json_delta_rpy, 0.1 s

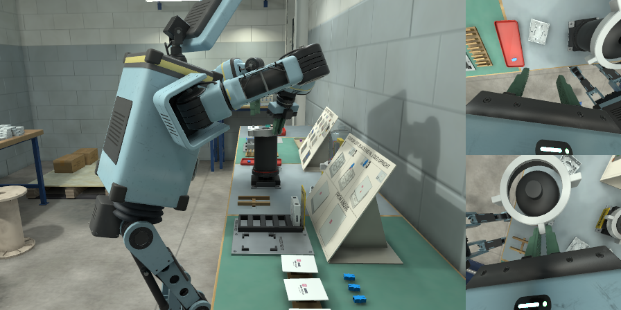R 462 -42 246, -1 38 -92, 100 0 -1, 11. L 519 213 290, 1 0 -100, -77 -64 -1, 56. Base. Camera -357 -1218 506, 45 86 -24, 88 -47 -1

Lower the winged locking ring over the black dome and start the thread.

{"right": {"position": {"x": -0.5, "y": 0.7, "z": -4.3}, "rotation": {"roll": 0.6, "pitch": -0.1, "yaw": 0.0}, "grip": 0.00}}
